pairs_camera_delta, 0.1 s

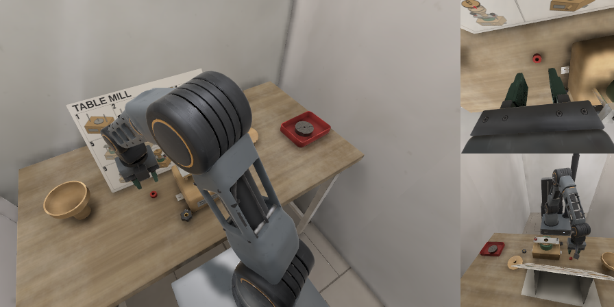R -254 76 676, 0 64 77, 86 -39 33, 40. Base. Camera 662, 0 -65 -76

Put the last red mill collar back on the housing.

position x=+1 y=+24 z=+28 rotation rx=+0.0 ry=-0.2 rz=+0.2 | base forward=+0 left=+0 turn_left=+0.0
